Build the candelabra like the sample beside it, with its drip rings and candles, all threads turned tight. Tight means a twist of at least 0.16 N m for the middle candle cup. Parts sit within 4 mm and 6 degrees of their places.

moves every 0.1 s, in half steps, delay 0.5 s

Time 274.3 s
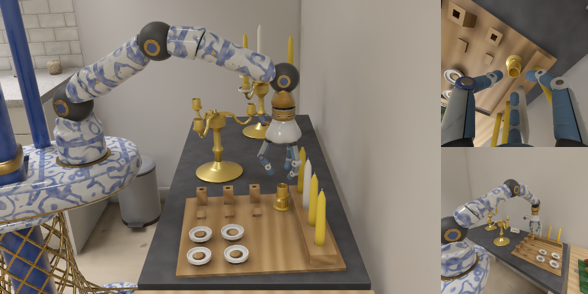C524 R536636507500600499600500500046t500469647i527516646m473516647e459549522

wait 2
R497518501503498499500t500501500m501499500
R497536501506498496500t500506498i493495497m508495497
R498544499t500502500i498499500m502499500
R500540500t500506500i495497500m505497500
R500524500t500509501i493496501m506496501
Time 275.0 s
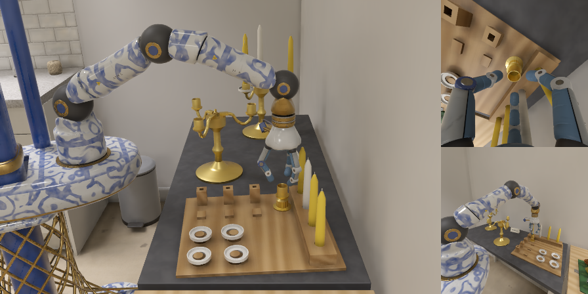C524 R536639507500600499600500500046t500469647i527516646m473516647e460550522

R500508500t500509497i489493496m512493495
Rt500501500i500500501m501500500
Rt500499500i499499501m499501500
Rt500509498i491496497m509495497
Rt500519492i477487487m523487487
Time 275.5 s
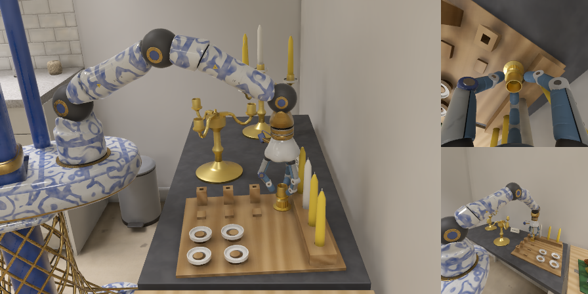C524 R536648508502600502600498501037t500473646i523513646m477513646e461552520

Rt500527485i469483477m532481477
Rt500522488i474485481m527484481
Rt500515492i481489488m519487488
Rt500513494i484491491m516489491
hold
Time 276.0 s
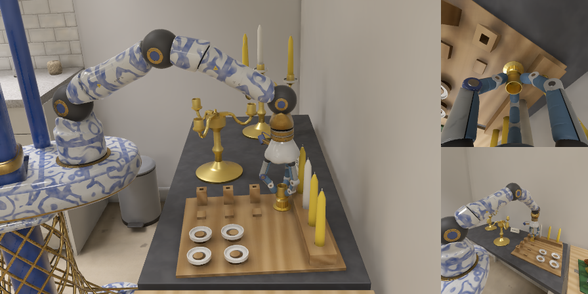C524 R535648508502600502600498501024t500479646i517509646m482511646e461553520

Rt500513494i484492491m516490491
hold
Rm515490491
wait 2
R498472499i485492492
R496444500
